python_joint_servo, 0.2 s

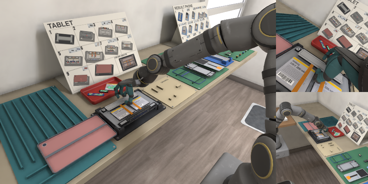R joints 51 35 49 107 -7 14 -3, 553 3 875, -1 31 -95, 100 1 0, 21, tips 13 15 90, 14 63 91, 5 36 62. Torso joints 492. Base. Camera 123 352 1303, 58 -59 -57, -69 -72 4
arm.servo_j([0.889, 0.613, 0.858, 1.871, -0.130, 0.248, -0.058])
arm.gripper.move(0.021)
arm.move_thumb(0.013, 0.015, 0.090)
arm.move_index(0.014, 0.063, 0.091)
arm.move_middle(0.005, 0.036, 0.062)
torso.move(0.492)
base.move(0.000, 0.000, 0.000)

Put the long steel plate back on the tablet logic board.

arm.servo_j([0.894, 0.605, 0.865, 1.870, -0.126, 0.257, -0.057])
arm.gripper.move(0.022)
arm.move_index(0.013, 0.063, 0.091)
arm.move_middle(0.006, 0.036, 0.062)
